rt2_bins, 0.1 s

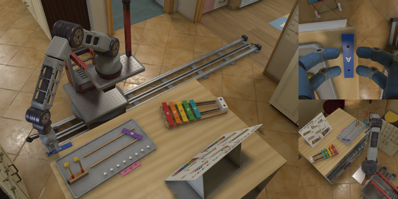R 671 -513 42, 0 1 -100, -100 7 0, 26, tips 18 -21 130, 18 21 131, -18 21 131, -18 -21 130. Base. Camera 1509 -539 1204, -54 39 -75, 56 83 2

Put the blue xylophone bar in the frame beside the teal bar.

0 128 128 128 128 128 128 205 128 128 128 128 128 128 128 128 128 128 128 128 128 128 128
